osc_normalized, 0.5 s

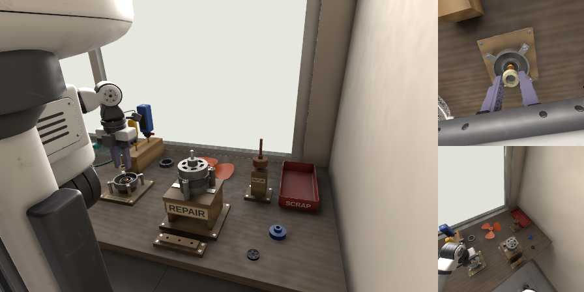R 574 150 103, -1 0 -100, 0 -100 0, 27. Base. Camera -5 -356 471, 87 28 -41, 29 -96 -3

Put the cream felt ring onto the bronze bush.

[-0.002, 0.000, -0.047, 0.000, 0.000, 0.000, 0.53, 0.000, 0.000, 0.000]
